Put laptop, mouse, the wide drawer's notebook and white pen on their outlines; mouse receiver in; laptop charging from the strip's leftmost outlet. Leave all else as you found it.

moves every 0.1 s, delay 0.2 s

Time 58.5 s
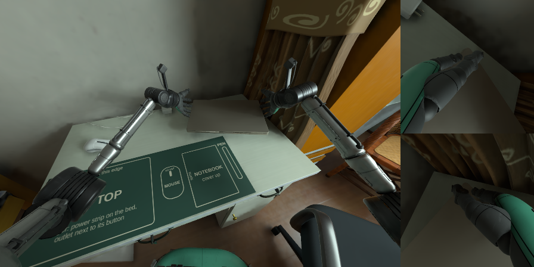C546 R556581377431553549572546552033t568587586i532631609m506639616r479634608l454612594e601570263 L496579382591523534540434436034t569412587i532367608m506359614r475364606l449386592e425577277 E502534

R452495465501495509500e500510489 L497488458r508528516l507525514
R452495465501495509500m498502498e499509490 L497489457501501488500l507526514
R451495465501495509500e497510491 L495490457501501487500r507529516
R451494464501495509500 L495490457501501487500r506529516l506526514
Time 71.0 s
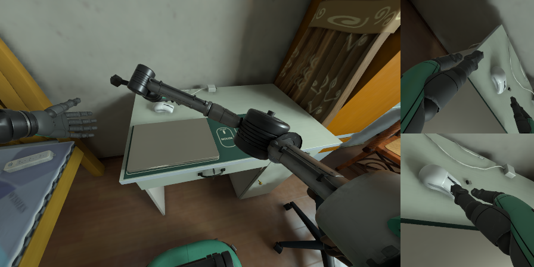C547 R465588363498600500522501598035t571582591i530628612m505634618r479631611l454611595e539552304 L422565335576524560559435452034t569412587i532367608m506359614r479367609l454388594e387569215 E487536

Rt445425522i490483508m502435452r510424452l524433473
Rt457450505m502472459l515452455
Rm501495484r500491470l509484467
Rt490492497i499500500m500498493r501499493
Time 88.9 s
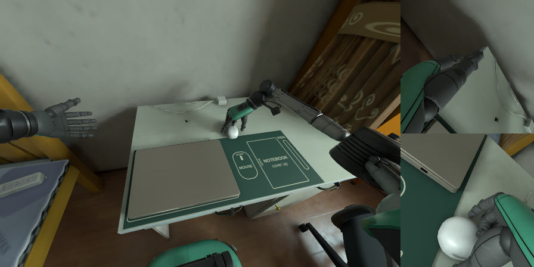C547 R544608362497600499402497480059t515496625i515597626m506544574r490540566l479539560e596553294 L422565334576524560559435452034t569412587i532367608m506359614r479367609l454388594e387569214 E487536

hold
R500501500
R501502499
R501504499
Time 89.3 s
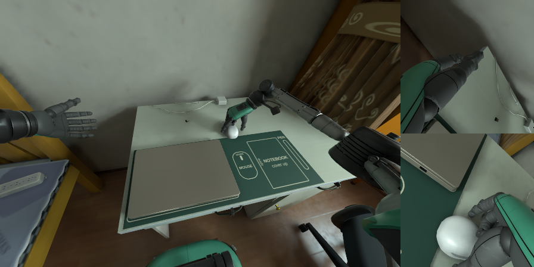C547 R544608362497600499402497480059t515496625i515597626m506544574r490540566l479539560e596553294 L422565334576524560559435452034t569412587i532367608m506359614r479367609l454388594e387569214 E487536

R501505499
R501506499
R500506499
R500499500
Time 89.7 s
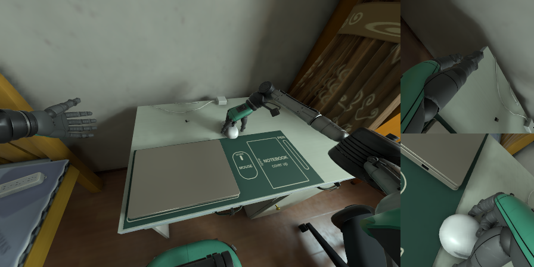C547 R545609362497600499402497480059t515496625i515597626m506543574r490540566l479539560e596554293 L422565334576524560559435452034t569412587i532367608m506359614r479367609l454388594e387569215 E487536

hold
R501499500m500500502
hold
hold
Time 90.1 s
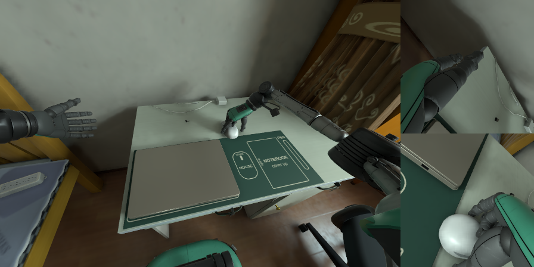C547 R545609362497600499402497480059t515496625i515597626m506543574r490540566l479539560e596554293 L422565334576524560559435452034t569412587i532367608m506359614r479367609l454388594e387569214 E487536

hold
Rt500502500i500498500
Rt500504500i500497500m500501500
hold
Rt500504500i500497500
Rt500504500i500497500
hold
Rt500503500i500502500m500499500
Rt500503500
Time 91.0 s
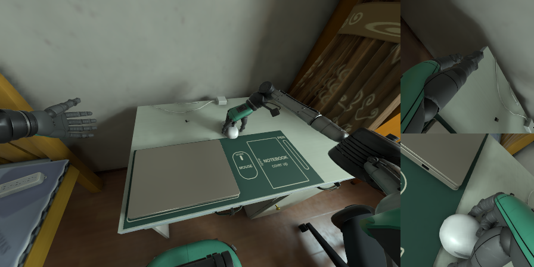C547 R545609362497600499402497480050t515503625i515592626m506544574r490540566l479539560e596554293 L422565334576524560559435452034t569412587i532367608m506359614r479367609l454388594e387569215 E487536

Rt500503500
Rt500503500i500502500
Rt500503500
Rt500503500
Rt500503500i500501500
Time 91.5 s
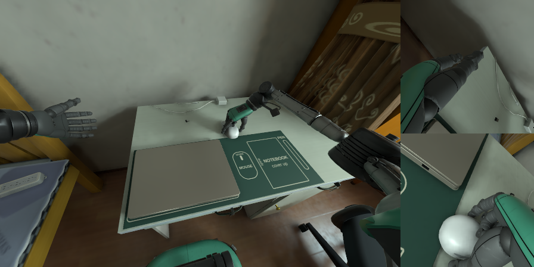C547 R545609362497600499402497480047t515508625i515596626m506543574r490540566l479539560e596554293 L422565334576524560559435452034t569412587i532367608m506359614r479367609l454388594e387569214 E487536

Rt500503500
Rt500503500i500501500
Ri500501500
Rt500503500
Ri500501500
hold
Rt500502500
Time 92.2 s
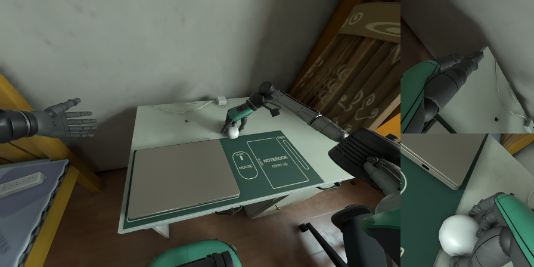C547 R545609362497600499402497480044t515512625i515598626m506543574r490540566l479539560e596554293 L422565334576524560559435452034t569412587i532367608m506359614r479367609l454388594e387569214 E487536

Ri500501500
hold
Rt499502500
Rt500502500i501502500
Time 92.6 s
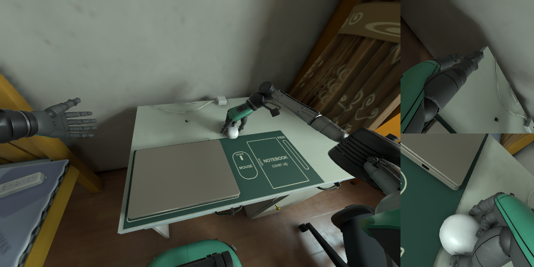C547 R545609362497600499402497480043t515513625i515600626m506543574r490540566l479539560e596554293 L422565334576524560559435452034t569412587i532367608m506359614r479367609l454388594e387569214 E487536

Rt500497500
Rt500502499i500496501r500500499l500500499
Rt501510498i500488502m500500497r500500497l500500497
Rt501518497i500482503
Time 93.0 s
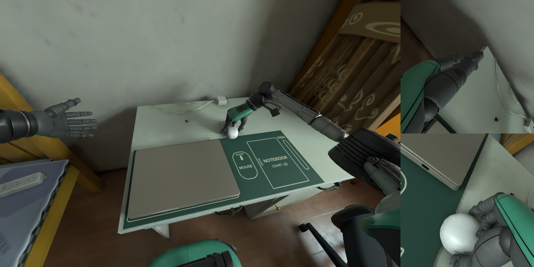C547 R545609362497600499402497480043t515513625i515599626m506543574r490540566l479539560e596554293 L422565334576524560559435452034t569412587i532367608m506359614r479367609l454388594e387569214 E487536

Rt501517498i500485502m500500497r500500497l501500497
Rt501518497i500486501m500500497r500500497l501501498
R500501499m500500497l501501498
Rm500500497r500500497l500500498
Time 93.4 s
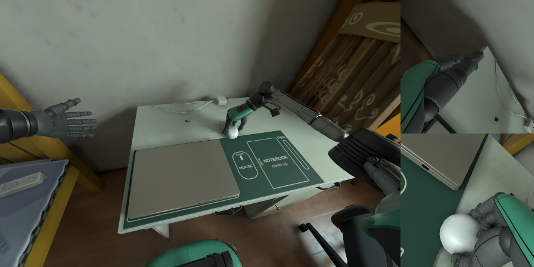C547 R545609362497600499402497480036t515517624i515592627m506543570r490540562l479540556e596554293 L422565334576524560559435452034t569412587i532367608m506359614r479367609l454388594e387569215 E487536

Ri501483501m500500497l500500498
R500501500m500500497r500501497l500500498
hold
Rm500500497r500501498l500501498
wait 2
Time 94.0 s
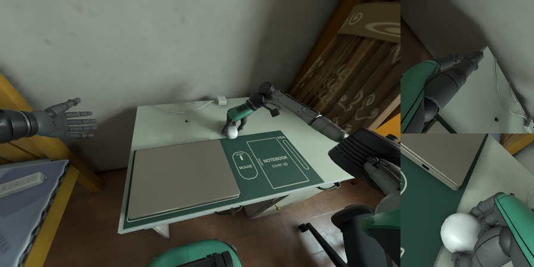C547 R545609362497600499402497480035t515518624i515593627m506543565r490541558l479540552e596554293 L422565334576524560559435452034t569412587i532367608m506359614r479367609l454388594e387569215 E487536

R500499500m500501499r500501499l500501499
R500497500
R500495500
R500494500t501517497i501482500m500501500r499501499
R500494499
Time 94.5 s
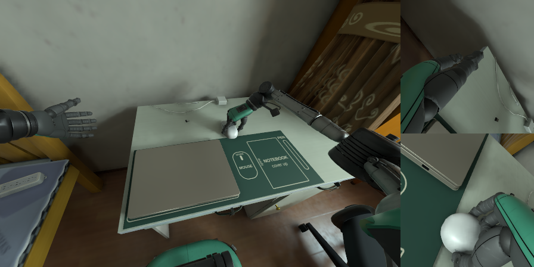C547 R545609362497600499402497480035t515518624i515593627m506544563r490542556l478542551e597554293 L422565334576524560559435452034t569412587i532367608m506359614r479367609l454388594e387569214 E487536

R500494498
R501495496t501518496i501483500r500501500
R502498493t502517497i501484500
R503500488t503516497i501483500
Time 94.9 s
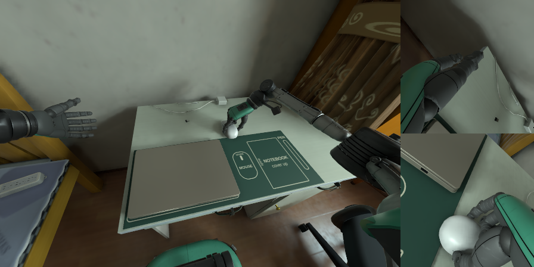C547 R545606361497600499402497480031t514521624i515589627m506545563r490543556l478542551e598553293 L422565334576524560559435452034t569412587i532367608m506359614r479367609l454388594e387569214 E487536

R504501484
R505504480
R505506481t501503499i500494499
R504506482t500504500i500491497m500500502r500499502l501499502
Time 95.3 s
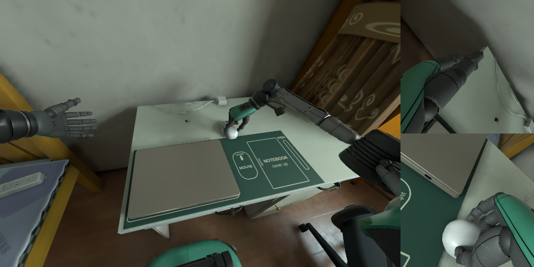C547 R546605357497600500402497480020t515529623i516583627m506545563r490543556l478542551e603553289 L422565335576524560559435452034t569412587i532367608m506359614r479367609l454388594e387569215 E487536

R504504483t499510500i500492497m500499503
R503503485t499492503i499496500m500499511r500497510l501497508
R502502491t499494502i499498501
Rt500498502i500499501m500500507
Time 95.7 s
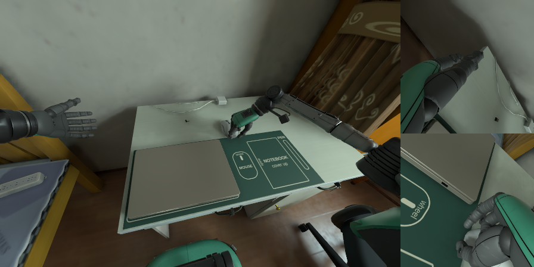C547 R548608349498600499402497480002t516539622i516569624m506544565r490542558l479541553e608552283 L422565334576524560559435452034t569412587i532367608m506359614r479367609l454388594e387569214 E487536

Rt500502501i500495500l500500502
Rt500504500i500494500
Rt500505500i500495500
Rt500505500i500494500
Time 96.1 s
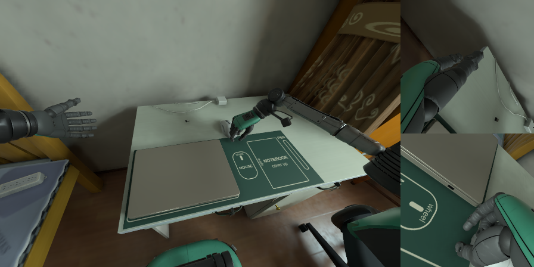C547 R548608348497600499402497480006t515534625i515567626m506544574r490540566l479539559e609552283 L422565334576524560559435452034t569412587i532367608m506359614r479367609l454388594e387569214 E487536

Rt500504500i501494500
Rt500505500i501494500
Rt500505500i501494500
Rt500497500i500499500
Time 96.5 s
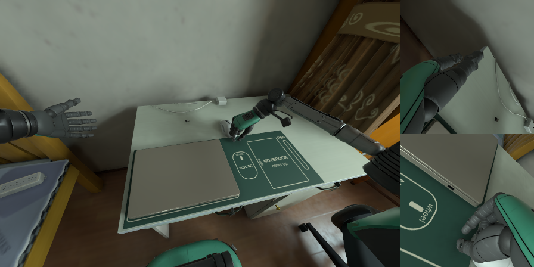C547 R548608348497600499402497480000t515539625i516560626m506544574r490540566l479539560e609552283 L422565334576524560559435452034t569412587i532367608m506359614r479367609l454388594e387569214 E487536

R500499499503500500500t500488500i499506500
R500499499506500501500t500483500i499513500
R500499499507500501500t500481500i499517500
R500499500507500502500t500481500i500518500
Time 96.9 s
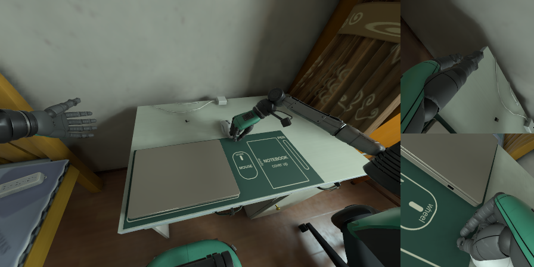C547 R548608348497600502402498480002t515535625i516560626m506544574r490540566l479539560e610552281 L422565334576524560559435452034t569412587i532367608m506359614r479367609l454388594e387569214 E487536

R500500500507500502500t500481499i500518499
R500500500507500502500t500481499i500518499
R499500500507500501500t500483500i500517500
R500499500508501501500
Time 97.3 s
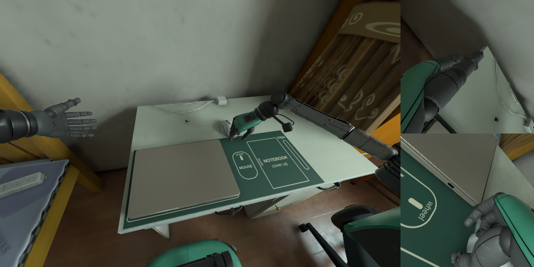C547 R547608348495599512402497479036t515512625i515582625m506544574r490540566l479539560e613551278 L422565334576524560559435452034t569412587i532367608m506359614r479367609l454388594e387569214 E487536

R500500499507501501500t500494500i500505500
R500500499507500502500
R499500500507500502500
R500500500507500501500
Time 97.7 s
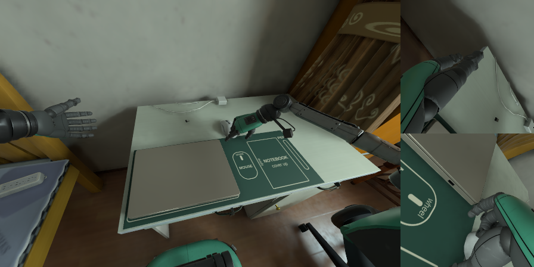C547 R547608348493597522402498480057t515498625i515596626m506544574r490540566l479539560e616549275 L422565334576524560559435452034t569412587i532367608m506359614r479367609l454388594e387569215 E487536

R500500500507500501500
R500500499508500502500
R500500500507500502500
R499500499507500501500
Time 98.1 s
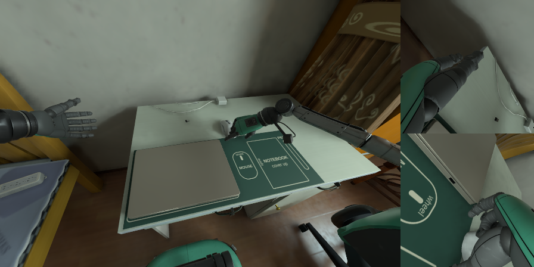C547 R547608349491594532402498480058t515497624i515596625m506544574r490540566l479539560e619547272 L422565334576524560559435452034t569412587i532367608m506359614r479367609l454388594e387569214 E487536

R499499500507500501500
R499500500507500502500
R500500500507500502500
R500500499507500501500
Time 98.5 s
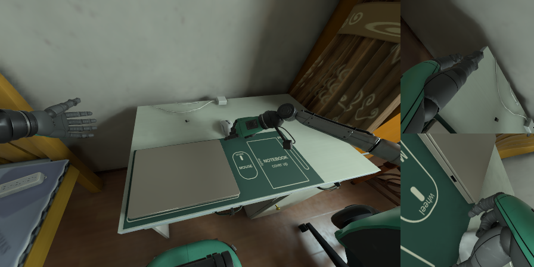C547 R547608349489590541402498480058t515497624i515596625m506544574r490540566l479539560e620546269 L422565334576524560559435452034t569412587i532367608m506359614r479367609l454388594e387569214 E487536

R500499500505500501500
hold
hold
hold
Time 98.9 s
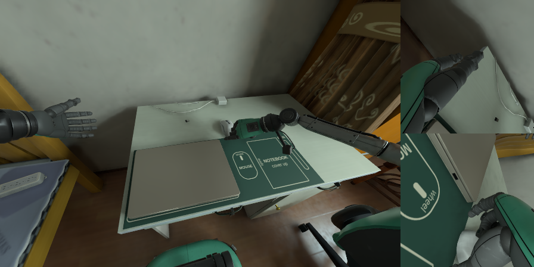C547 R546607349487587548402497479058t515497624i515596625m506544574r490540566l479539560e622544267 L422565334576524560559435452034t569412587i532367608m506359614r479367609l454388594e387569215 E487536

R498501508
R496501516
R495501520
R496501520
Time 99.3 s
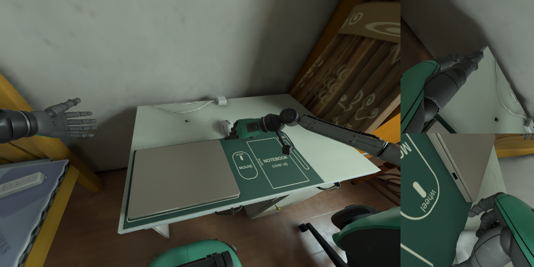C547 R546608351487587548402497479058t515497624i515596625m506544574r490540566l479539560e620547270 L422565334576524560559435452034t569412587i532367608m506359614r479367609l454388594e387569215 E487536

R496503519
R496504517
R497503511
hold
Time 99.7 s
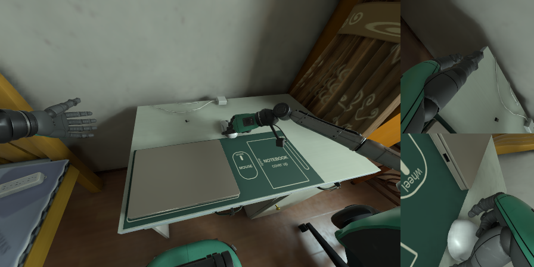C547 R544609360487587548402497479058t515497624i515596625m506544574r490540566l479539560e615552275 L422565334576524560559435452034t569412587i532367608m506359614r479367609l454388594e387569214 E487536

hold
hold
hold
hold
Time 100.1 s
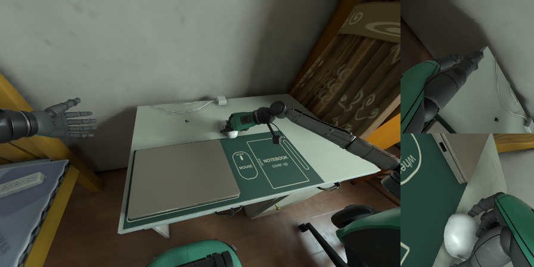C547 R544609362487587548402497479058t515497624i515596625m506544574r490540566l479539560e614553275 L422565334576524560559435452034t569412587i532367608m506359614r479367609l454388594e387569214 E487536

R500502500
R500504500
R500505500
R501504499
R500499500
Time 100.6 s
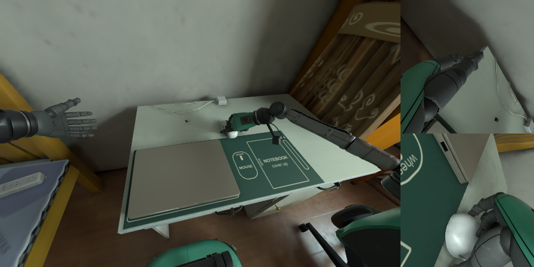C547 R543610362487587548402497479058t515497624i515596625m506544574r490540566l479539560e614554275 L422565334576524560559435452034t569412587i532367608m506359614r479367609l454388594e387569215 E487536

R500499500
hold
hold
hold
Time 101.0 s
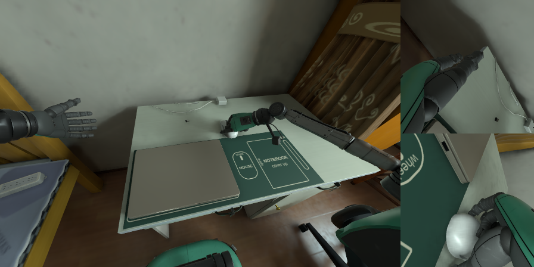C547 R543610361487587548402497479058t515497624i515596625m506544574r490540566l479539560e614554275 L422565334576524560559435452034t569412587i532367608m506359614r479367609l454388594e387569214 E487536

hold
Rt501504500i500496500
Rt500505500i499495500
Rt500505500i499495500
Rt500506500i500495500
Rt500505500i500495500
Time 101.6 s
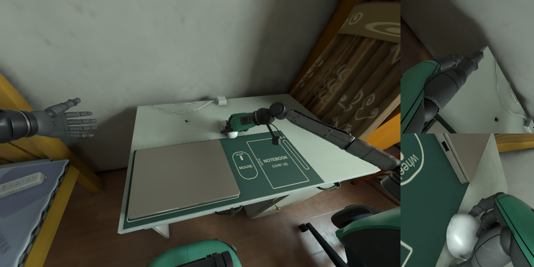C547 R543610361487587548402497479052t514501624i515592625m506544574r490540566l479539560e614554275 L422565334576524560559435452034t569412587i532367608m506359614r479367609l454388594e387569215 E487536

Rt501505500i501495500
Rt501505500i500495500
Rt501505500i500495500
Rt501501500i500499500
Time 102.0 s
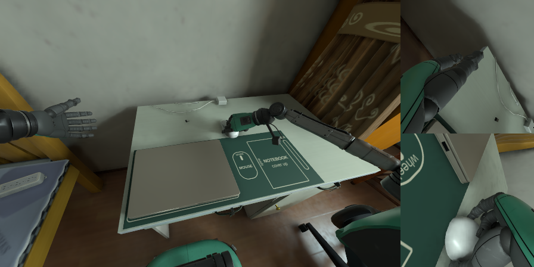C547 R543610361487587548402497479045t514505624i515586625m506544574r490540566l479539560e614554275 L422565334576524560559435452034t569412587i532367608m506359614r479367609l454388594e387569215 E487536

Rt501509500i501492500m500500499r500500499l500500499
Rt501517500i501484499m500500497r500500497l501500497
R500501500t502522499i502479498
Rm500500497r500500497l501501497
Rt502522498i502479498m500500497r500500497l501501497
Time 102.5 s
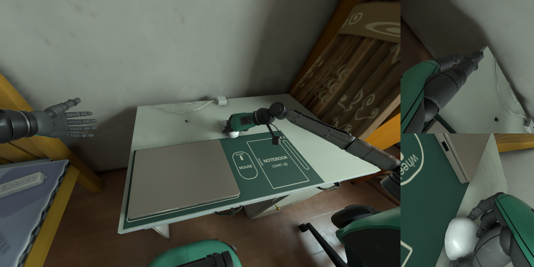C547 R544610362487587549402497479042t514507624i515584625m506544572r490540564l479539557e614554275 L422565334576524560559435452034t569412587i532367608m506359614r479367609l454388594e387569215 E487536

Rm500500497
Rm500500497r500500497l500500498
Rm500500497r500500497l500500498
hold
Rm500500497r500501497l500501498
R500501500
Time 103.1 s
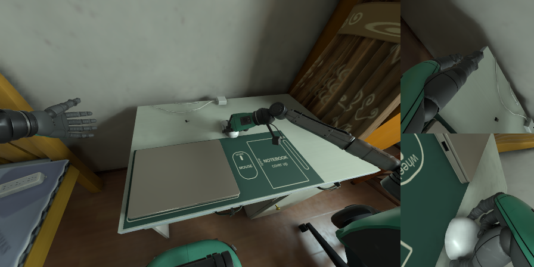C547 R544610362487586549402497479041t514508624i515584625m506544567r490540559l479540553e614554275 L422565334576524560559435452034t569412587i532367608m506359614r479367609l454388594e387569215 E487536

R500499501497500499500m500500497
R500497501495500499500
R499496502494500499500i502478497m500501498r500501499l500501499
R499496502494500498500
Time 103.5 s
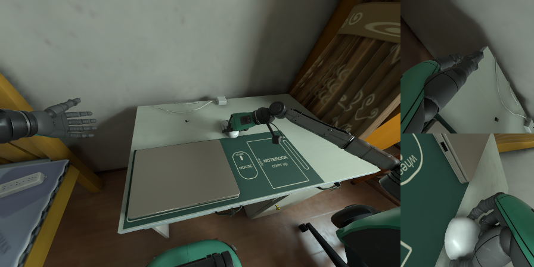C547 R544610362488588545402497479041t514508624i515584626m506544563r490541557l478541552e613554276 L422565334576524560559435452034t569412587i532367608m506359614r479367609l454388594e387569215 E487536

R499495502494500498500
R500495502494500499500i501480498r499502499
R500496502495501499500
R500497501497500499500
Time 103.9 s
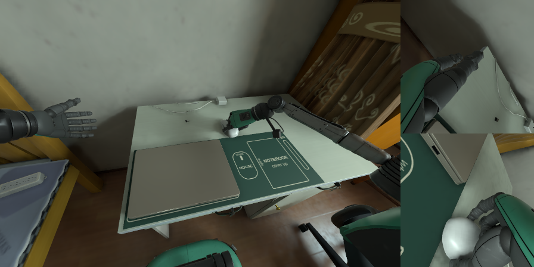C547 R543608362490592538402497480039t515509624i515582625m506545562r490542556l478542551e611554280 L422565334576524560559435452034t569412587i532367608m506359614r479367609l454388594e387569214 E487536

hold
hold
R499492503498500500500t501517498i502483498
R498484507495500500500t500508500i501492500
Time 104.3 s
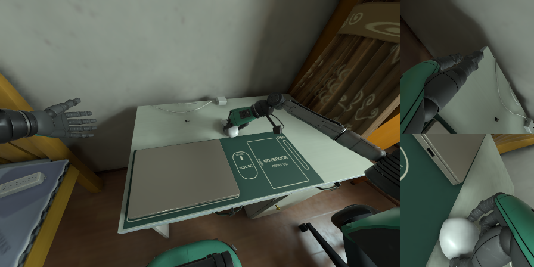C547 R543607362491593535402498480038t515510624i515581625m506545562r490543556l478542551e610554281 L422565334576524560559435452034t569412587i532367608m506359614r479367609l454388594e387569214 E487536

R497479517490499499500t500498500i500502500
R495480523486498499500t500494500i499507500
R495485517490498499500t500491500i499510500m500499502r500499501l500499501
Rt500495500i500507500m500499506r500499502
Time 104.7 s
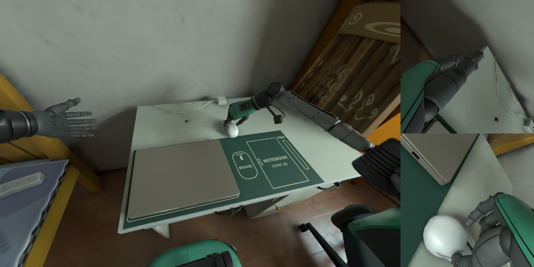C547 R542600368491597523402496479035t515512624i515580625m506545562r490543556l478542551e601554289 L422565334576524560559435452034t569412587i532367608m506359614r479367609l454388594e387569215 E487536

Rm500500507r500498506l501498505
R501499499500501500500m500500506r500499504l501499504
Rm500500506r501497504l501498504
Rr500498503l501498503
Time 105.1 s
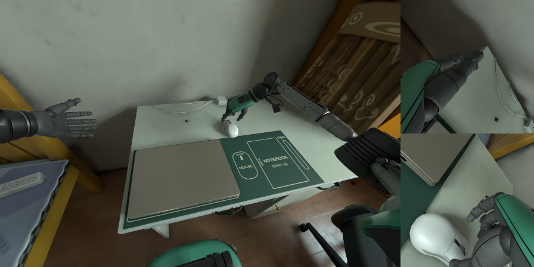C547 R542599369491598519402496478043t515507624i515586625m506544569r490541560l478540555e599553292 L422565334576524560559435452034t569412587i532367608m506359614r479367609l454388594e387569215 E487536

R500500502t500503500i500498500m500500504r500500505l500500504
R499500511t500509500i500492500m500500502
R498501521t500511500i500488500l500501502
R496503527499499500500t500511500i500488500
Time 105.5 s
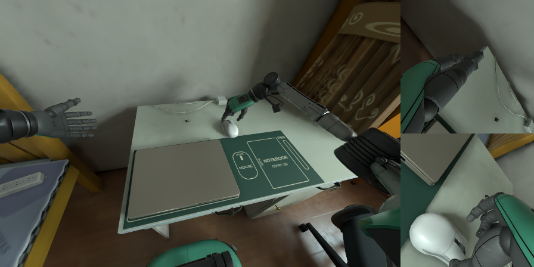C547 R542599371491598519402496479039t515510624i515584626m506544574r490540565l478539559e597553293 L422565334576524560559435452034t569412587i532367608m506359614r479367609l454388594e387569215 E487536

R496503528t500509500i500488500
R496504526499500499500t500509500i500489500
R497507523t500509500i500494500
R499512514t501500500
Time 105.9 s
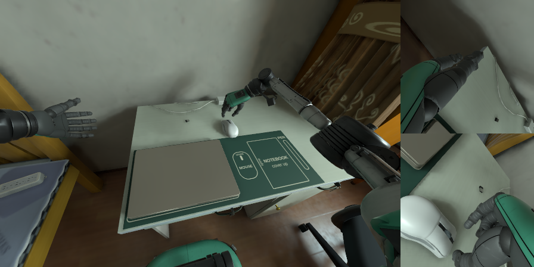C547 R540600382491598517403495478019t515523624i515569626m506544575r490540566l479539560e583551302 L422565334576524560559435452034t569412587i532367608m506359614r479367609l454388594e387569214 E487536

R500516506t501507499i501490498m500500498r500500499l500500499
R501518502t500503500i500498500m500499500r500499500l501500500
R501517500t500507498i501493498m500500499r500500499l500500499
R501510500t499500500i500504500m500500501r500500501l500500501
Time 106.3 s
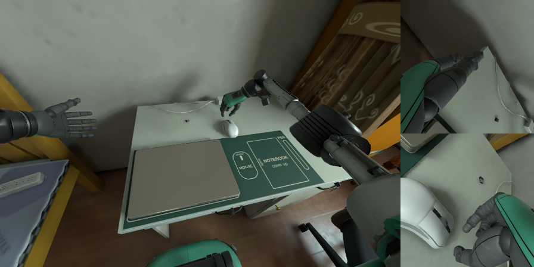C547 R540606386492598517403496478008t515529624i516561625m506544573r490540566l479539559e573549305 L422565334576524560559435452034t569412587i532367608m506359614r479367609l454388594e387569214 E487536

R500504500t500499500
Rt500498501i499504501
hold
R501499499
